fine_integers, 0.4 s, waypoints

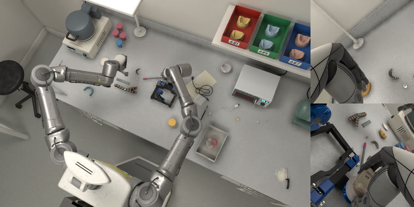R 777 -8 62, 20 -5 -98, -18 98 -8, 51, tips 13 16 134, 25 82 136, 6 84 135, -11 78 131. L 696 273 165, -2 9 -100, -98 -19 0, 0, tips 22 -48 87, 19 -52 134, 6 -47 80, -11 -43 71. Base. Camera 211 -364 1599, 23 23 -95, 43 -90 -12
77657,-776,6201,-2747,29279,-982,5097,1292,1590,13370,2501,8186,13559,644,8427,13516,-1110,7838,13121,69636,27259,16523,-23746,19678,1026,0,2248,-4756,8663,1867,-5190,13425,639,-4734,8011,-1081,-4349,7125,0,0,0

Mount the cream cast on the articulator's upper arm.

77939,-1019,5426,-2880,29276,-978,3649,1492,5890,12069,2295,5686,12948,660,7023,13198,-1127,7233,12961,69621,27259,16536,-23748,19681,1021,0,2268,-4760,8649,1867,-5200,13428,640,-4703,8046,-1083,-4348,7117,-13,1,0
